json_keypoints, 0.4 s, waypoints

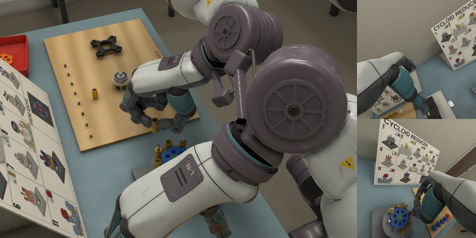R 647 -11 942, 8 -6 -100, 76 -64 9, 0, tips 24 43 132, 28 70 135, 9 56 79. L 734 276 1047, 0 0 -100, -100 0 0, 119, tips 22 14 152, 30 -130 154, 6 -130 154. Camera 824 529 1538, -27 -65 -72, -93 37 1
{"right": {"points": [638.0, -4.3, 1061.2, 639.5, -4.4, 940.8, 654.7, -17.3, 942.7], "thumb": [24.4, 42.8, 132.4], "index": [27.7, 70.3, 134.8], "middle": [8.9, 55.6, 79.0]}, "left": {"points": [734.4, 275.8, 1167.2, 664.7, 276.1, 1047.3, 803.7, 276.1, 1047.1], "thumb": [21.6, 13.6, 151.9], "index": [29.9, -129.6, 153.6], "middle": [5.8, -130.1, 154.5]}}

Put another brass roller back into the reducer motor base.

{"right": {"points": [621.0, 75.3, 1048.4, 620.3, 73.1, 928.0, 627.2, 54.5, 929.9], "thumb": [25.3, 47.4, 130.6], "index": [28.4, 65.9, 132.8], "middle": [8.8, 55.6, 78.9]}, "left": {"points": [734.2, 276.2, 1167.0, 664.7, 276.3, 1047.1, 803.7, 276.3, 1047.0]}}
